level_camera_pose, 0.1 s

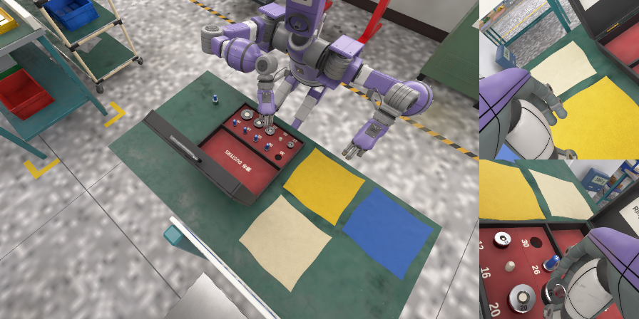R 112 801 595, 0 100 1, 0 1 -100, 29, tips 15 25 124, 23 69 125, 6 69 125, -11 43 56. L 398 727 404, 0 100 0, 66 0 75, 40, tips 15 -19 124, 24 -74 125, 7 -74 125, -10 -40 66. Base. Camera 919, -1 89 45, 100 1 0
R528700399500600501500501400029t500500500i500500500m500500500r500500500 L600682351500600500566500575040t500500500i500500500m500500500r500500500 B500500500

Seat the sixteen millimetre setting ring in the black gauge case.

R536700393500600501500501400014t501515496i499493498m500492497 L600682351500600500566501575040
